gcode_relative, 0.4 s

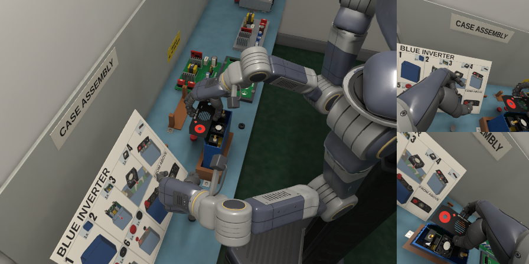R 408 2 218, 2 -1 -100, 100 2 2, 53, tips 16 14 125, 24 82 125, 6 81 125, -10 42 59, -22 41 54. L 406 235 251, 20 -74 -65, -96 -26 1, 32, tips 15 -14 124, 15 -79 126, 6 -44 74, -10 -40 66, -22 -39 60. Base. Camera 253 622 950, 16 -59 -79, -96 -29 2

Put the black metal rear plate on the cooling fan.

T1 G91 G1 X-40.4 Y-0.1 Z-4.9 A-0.1 B0.4 C0.1 S38.2
T2 G91 G1 X0.0 Y0.0 Z0.0 A0.0 B0.0 C0.0 S32.4
